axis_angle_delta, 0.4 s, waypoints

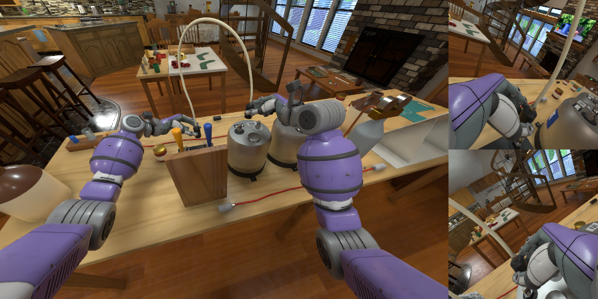R 606 -88 279, 37 79 -48, 90 -44 -2, 20, tips 15 27 124, 23 62 126, 5 63 125, -10 43 56. L 645 116 158, -8 -87 -49, -99 10 -2, 21, tips 16 -27 124, 24 -63 125, 6 -63 125, -10 -42 56. Base. Head 0 46. Camera 164 0 543, 70 0 -72, 0 -100 0

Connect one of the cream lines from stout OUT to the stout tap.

right position: 0.6 2.6 -3.4; rotation: -1.00 0.00 0.03 0.3; gripper: 0.6; thumb: 0.2 1.8 -0.5; index: -0.2 -1.1 -0.4; middle: 0.0 -0.7 -0.3; ring: 0.0 0.0 0.0
left position: -0.3 -2.4 -3.4; rotation: 0.98 -0.18 -0.02 1.7; gripper: 0.6; thumb: 0.1 -1.6 -0.4; index: -0.1 0.7 -0.3; middle: 0.0 0.7 -0.3; ring: 0.0 0.0 0.0
base: 0.0 0.0 0.0
head: 0.1 -0.2
